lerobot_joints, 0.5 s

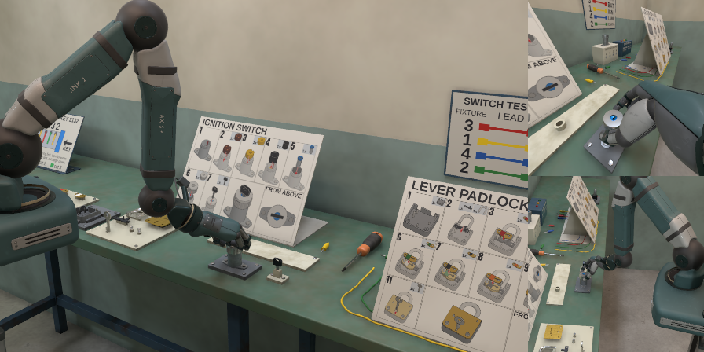R joints 23 44 141 -57 54, 484 -142 63, 56 29 -78, 45 -89 0, 29, tips 16 17 124, 16 77 125, 7 44 70. Torso joints 721. Camera -310 -1100 650, 65 69 -32, 73 -68 -1
{"j1.pos": 23.2, "j2.pos": 44.3, "j3.pos": 141.1, "j4.pos": -57.0, "j5.pos": 53.6, "grip.pos": 30, "thumb_x.pos": 15.9, "thumb_y.pos": 16.8, "thumb_z.pos": 123.9, "index_x.pos": 15.5, "index_y.pos": 76.9, "index_z.pos": 125.4, "middle_x.pos": 6.7, "middle_y.pos": 43.9, "middle_z.pos": 70.3, "t1.pos": 721.4}

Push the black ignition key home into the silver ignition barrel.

{"j1.pos": 25.4, "j2.pos": 33.2, "j3.pos": 133.9, "j4.pos": -27.2, "j5.pos": 25.8, "grip.pos": 31, "thumb_x.pos": 16.1, "thumb_y.pos": 16.9, "thumb_z.pos": 123.9, "index_x.pos": 15.5, "index_y.pos": 76.6, "index_z.pos": 125.4, "middle_x.pos": 6.7, "middle_y.pos": 44.0, "middle_z.pos": 73.9, "t1.pos": 721.4}
